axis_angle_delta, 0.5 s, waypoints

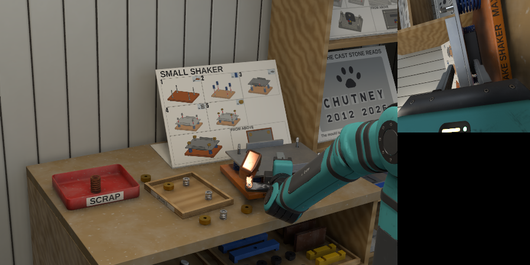R 597 -351 78, 66 -75 0, 0 0 -100, 46. Camera -315 905 762, 65 -67 -36, -71 -71 3

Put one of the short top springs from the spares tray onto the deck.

position: -4.0 5.3 0.0; rotation: 0.68 0.73 -0.03 0.7
